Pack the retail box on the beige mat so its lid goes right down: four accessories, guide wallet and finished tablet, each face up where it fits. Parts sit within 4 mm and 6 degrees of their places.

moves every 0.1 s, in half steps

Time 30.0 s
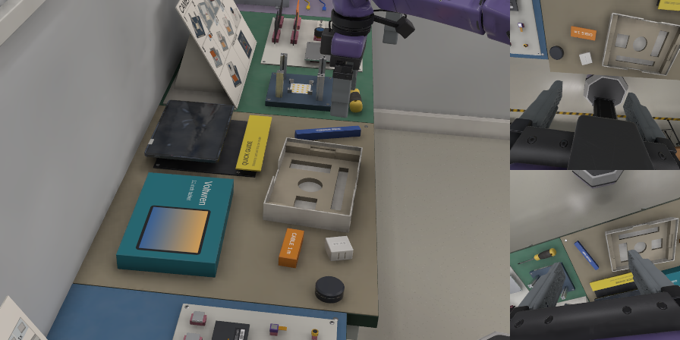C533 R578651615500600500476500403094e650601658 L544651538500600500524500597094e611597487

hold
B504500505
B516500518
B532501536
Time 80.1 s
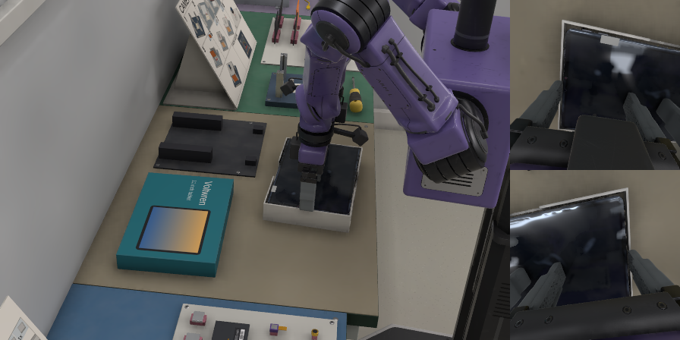C533 R544717600499600498521502598094e566623672 L536717561500600502521498598094e538598506

hold
L500500500
R500500500
hold
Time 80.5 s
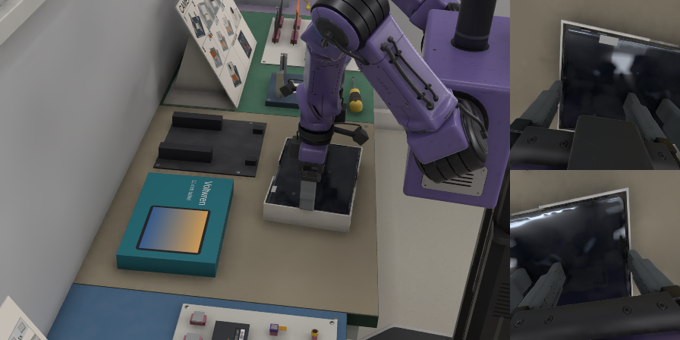C533 R544717600500600500521500598094e565622671 L536718561500600500521500598094e539598508

hold
R501498504 L499496496
R502494508 L498492492
R502480506 L498480492
R494466502 L493466491
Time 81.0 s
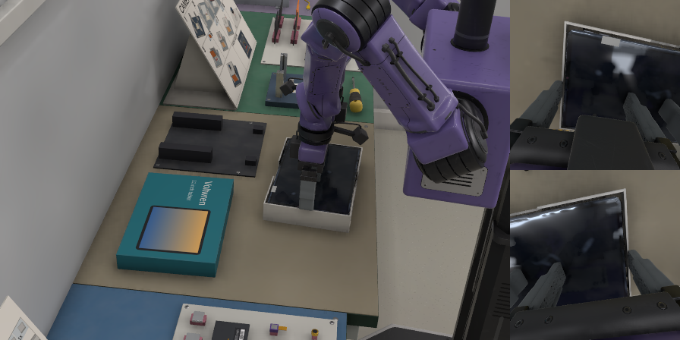C533 R545717601500600500521500598094e566622672 L536716560500600500521500598094e539598506

R472448489500498500500 L472448483502498499500
R443440476498496501500 L448440469
R411452459496496501500 L416452451506496498500e501520394
R385472447492494502500 L391474437508494498500e493536394
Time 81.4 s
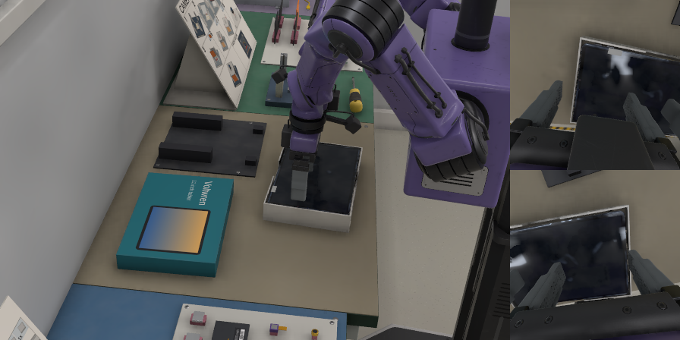C533 R538708598500600499519501598094e566619670 L529708557500600502520499598094e541597494

R369490441492494500500 L375492427508494498500e486548400
R363498441490494501500 L371500424508494498500e486552413
R363500441490494503500 L370500422506494498500e487552425
R365500441490494503500 L371500424506494500500e488552435
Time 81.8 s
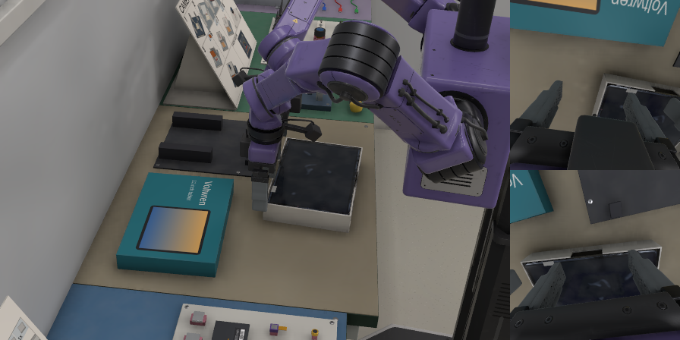C533 R517707589500600494516506598094e556623660 L509707545502600507517493598094e539605478

R364502439491494505500 L370502422506494500500
R362500439490494503500 L370502422506494500500
R362502439490496503500 L368502423508494500500
R363502441490496503500 L371502424508494500500
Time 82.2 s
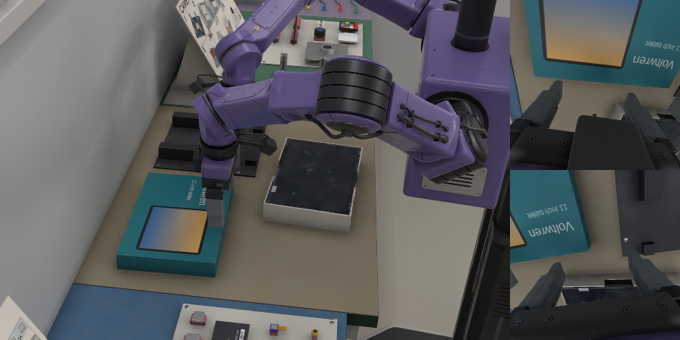C533 R495707579500599489513510599094e547630647 L489707533502599511513489598094e537614471

R372508443491496505500 L378508428508494500500e473550485
R384516450493496504500 L390516435506494500500e469548494
R414528462495496504500 L420526452e473542499
R446534478 L448534471
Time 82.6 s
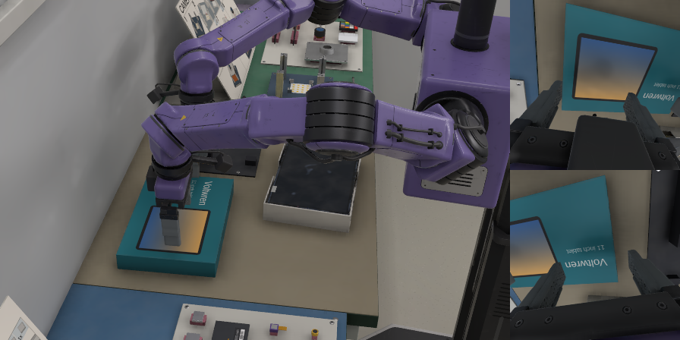C533 R476709570500599485511515598094e542640629 L471709522503599516510484598094e532621469

R474528491 L476526488501498502500
R491516498
L498504501
hold
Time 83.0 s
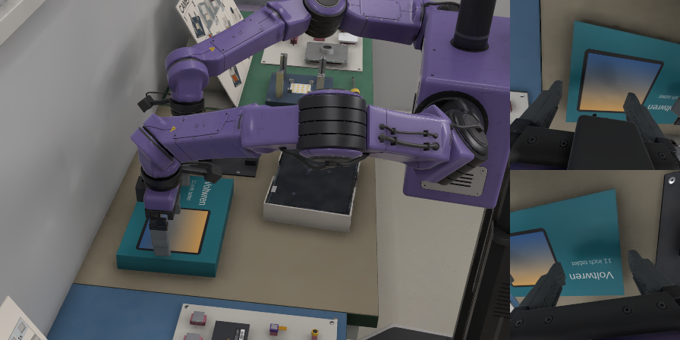C533 R473712569499599485510515598094e541644625 L467712521502599516510484598094e531624469

hold
L500500500
R500506500 L501506502
R502516499 L502514501
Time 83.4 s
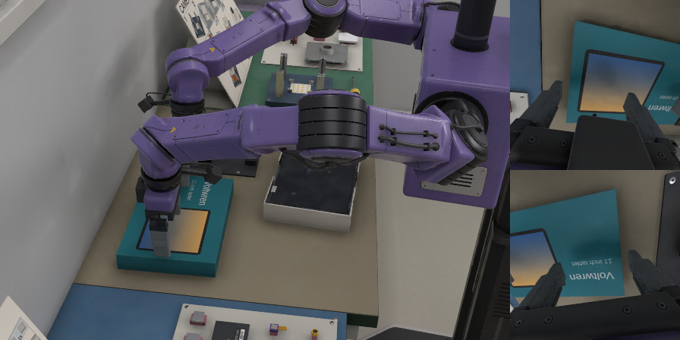C533 R473712569499599485510515598094e541644625 L467712520502599516510484598094e531624469

R501528498 L503526503
R501534498 L503534503
R499534496 L502534506
R499530496 L502532506
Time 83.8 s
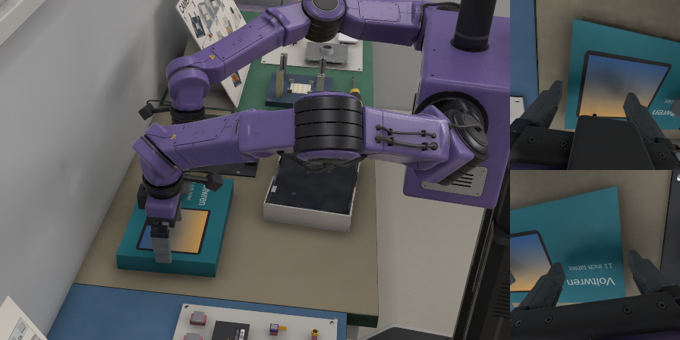C533 R473717569499599485510515598094e541646625 L468717521502599516510484598094e529625470

R500524492 L500522508
R499514490 L501514510
R500506485 L502506514
R500502485 L502502516
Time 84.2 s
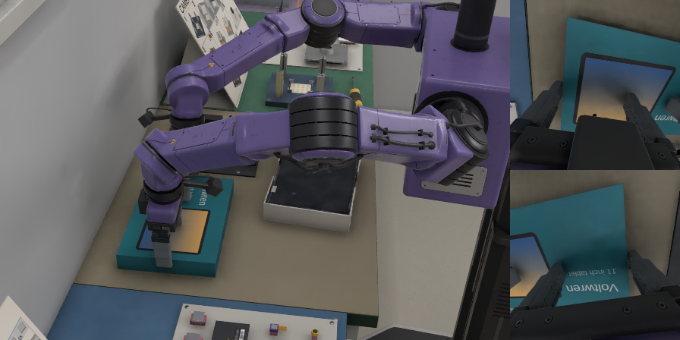C533 R472720567499599485510515598094e541649623 L468720522502599516510484598094e528626472

R498494486 L502494514
R501482487 L502482514
R501464487 L501464512
R503444489 L503442512e516484489
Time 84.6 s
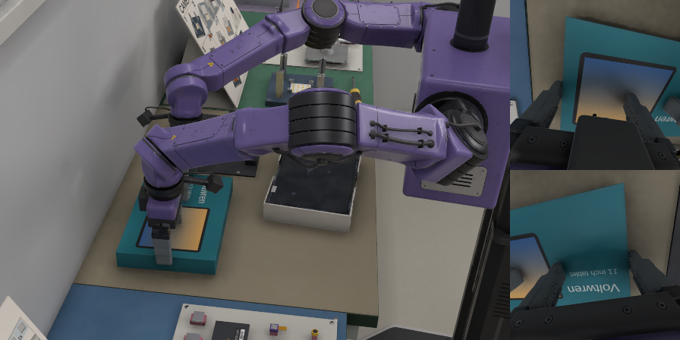C533 R472718567499599486510514599094e541648621 L468718523501599514510486599094e528625473

R513430494 L513428517
R532426503 L530424527504502501500
R561438518496502499500 L557438540
R590460533494504500500 L584460555504504499500
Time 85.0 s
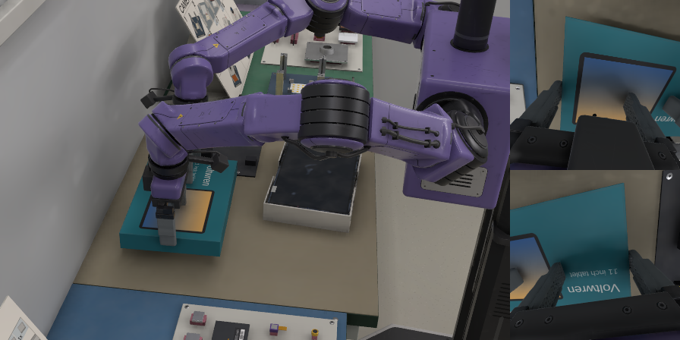C533 R475708569498599487510513599094e542640627 L471708525501599514510486599094e532620471

R614480545 L606482568506506498500e530470487
R626494550494504500500 L618494573506506498500e526472490
R631498550496504499500 L623500573506506498500e524474495
R631500550496504499500e553460606 L622500572504506499500e522470504
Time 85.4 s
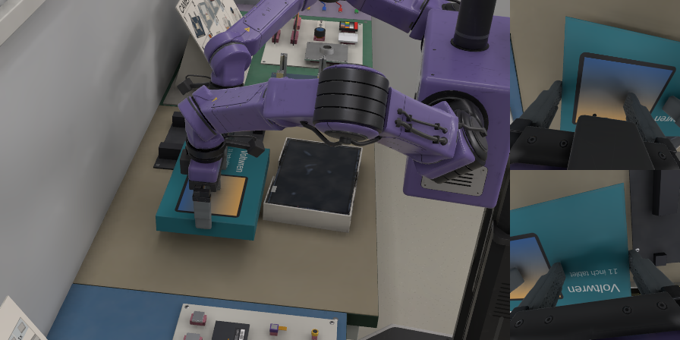C533 R494706578497599486513514598094e547631648 L488706534502599514513486598094e537614470

R631500550495504497500 L625502573504506499500e518470514
R631500552495504497500 L625500573506506498500
R631500552495506497500 L625502573506506498500
R629500553 L623500573506506498500
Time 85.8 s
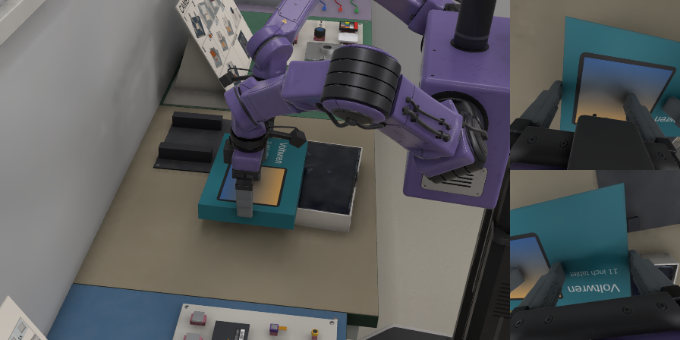C533 R514707587497599486516514598094e557625663 L507706544502599513516486598094e540609473

R626500550496504499500 L620502572506506498500e506464544
R620500549496504499500 L615500569506506500500e505466548
R609500542496504499500 L605500564506506500500e503470549
R593500536 L590500555e505472546
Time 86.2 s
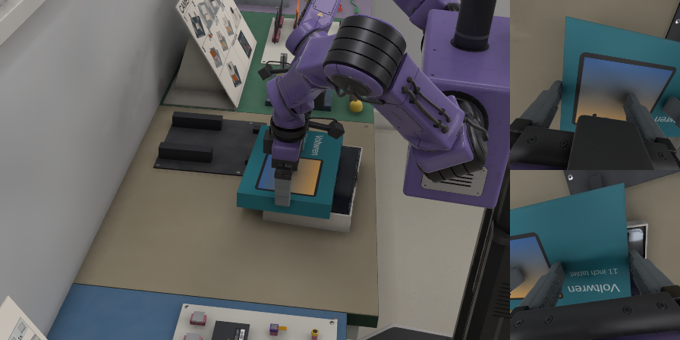C533 R533707597496599486519515597094e569623676 L525707554502599513519487597094e541602481

R574500525498502499500 L573500546506504498500
R552500516 L554500537
R535500507 L535500528
R516498500
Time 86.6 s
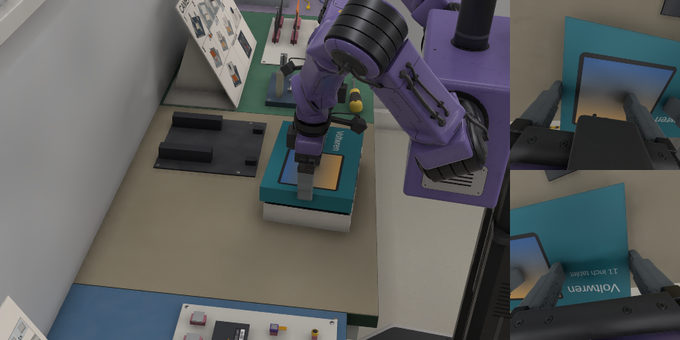C533 R544707601497599487521514597094e576623681 L535707558503599513520487597094e542599488

L508498514
hold
hold
hold
R498502492494500502500 L501500512
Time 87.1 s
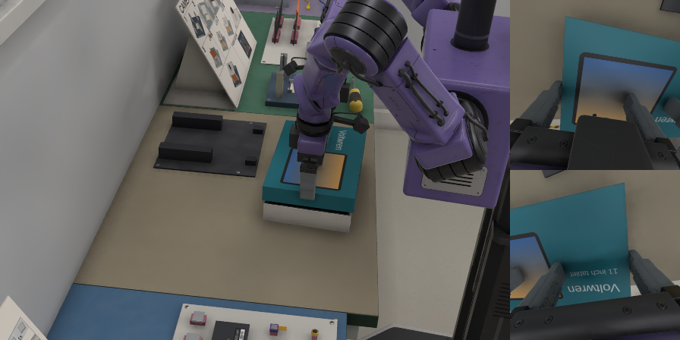C533 R545707602497599487521513597094e576623682 L536707559503599513521487597094e542598488

R498506494 L501504512506500500500
R498510494 L501508512
R498512492 L501512512
R498516492 L501514510
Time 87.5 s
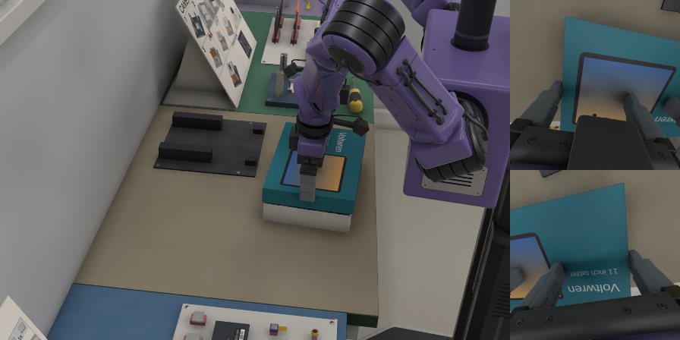C533 R545709602497599487521514597094e576624682 L536709559503599513521486597094e541599490

R499518490 L501518510
R497522490 L501522510
R498526492 L501528510
R498534492 L501534512
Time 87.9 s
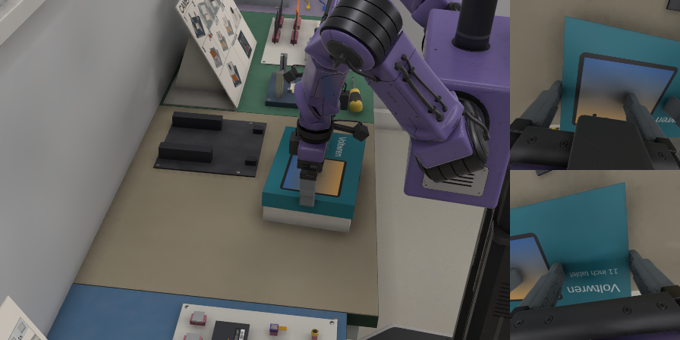C533 R545713602497599487521513597094e574625681 L536713559503599512521487597094e540598493

R497532490 L501534512
R497526490 L501524512e483512513
R499522490 L503520512
R497516488 L502516514
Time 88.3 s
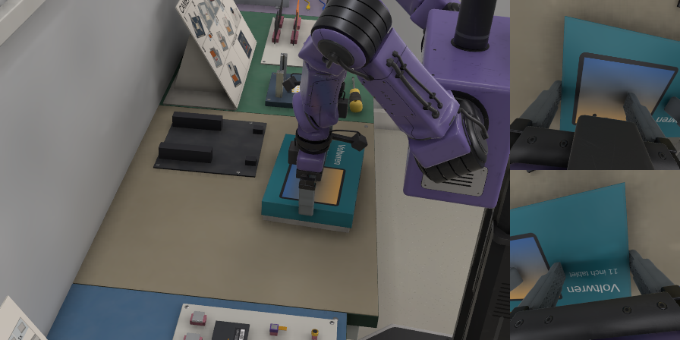C533 R545717603497599487521513597094e573627681 L536717559503599513521487597094e538600496

R497512488 L500512515
hold
L502502514
hold
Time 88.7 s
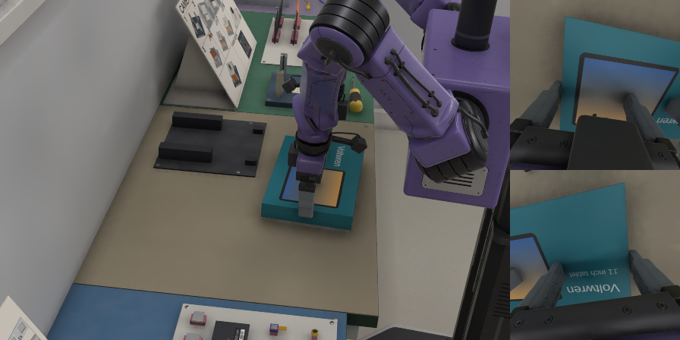C533 R545718603497599488521512597094e572627680 L536718559503599512521488597094e537600498

hold
R498500494 L500498508
R500498500 L499496502
R502496506 L497494497
R503492510 L496492493
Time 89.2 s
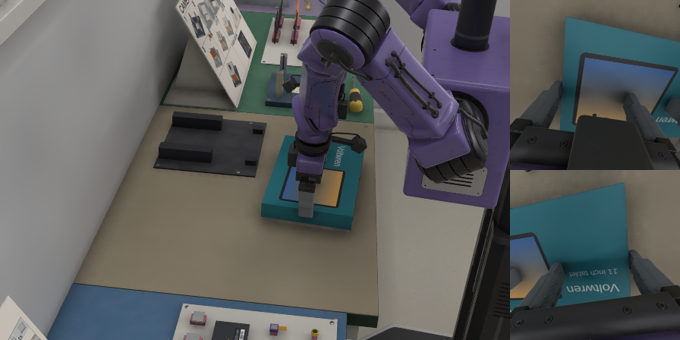C533 R545718603497599486521514597094e573627681 L536718559503599514521486597094e537600496

R501480512 L497480490
R500462508 L500462492
R502432506 L500430494e533494434
R503404503 L500402494e546494420
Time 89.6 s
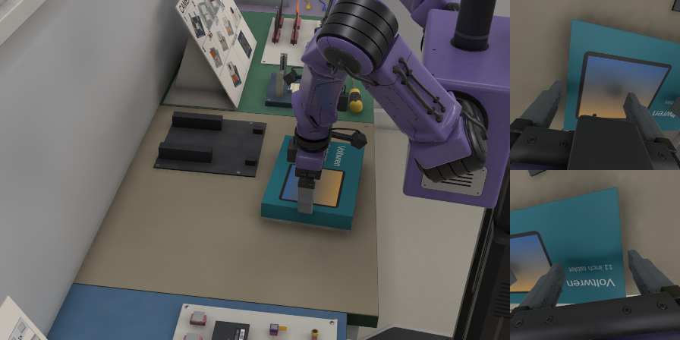C533 R545713604496599485521516597094e578626684 L535713557503599516521484597094e540599489

R503382503 L498382494e555496414
R503378503 L501378496e549504417
R501396504 L501398498e530516431
R501424502 L499424498e512524447
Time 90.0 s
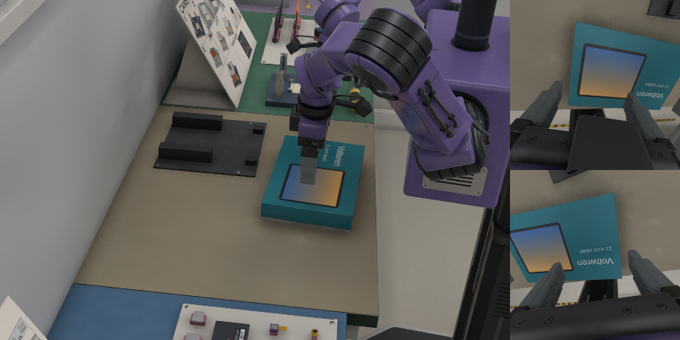C533 R546694605496599484521516597094e586621686 L535694557503599516521484596094e548600476

R499456502 L499456498e501520468
R498480501
hold
hold
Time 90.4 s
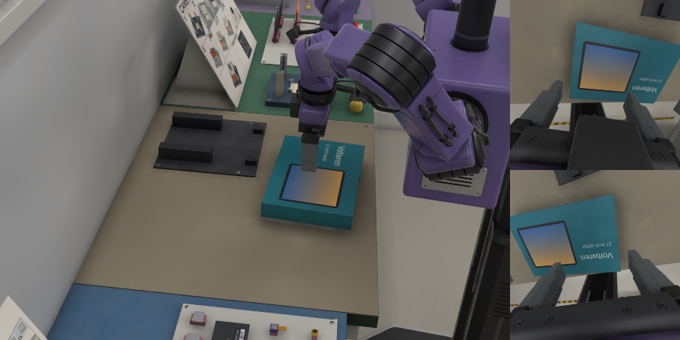C533 R546689605496599485521516597094e588620686 L535689556503599516521484597094e548602472

hold
hold
hold
hold
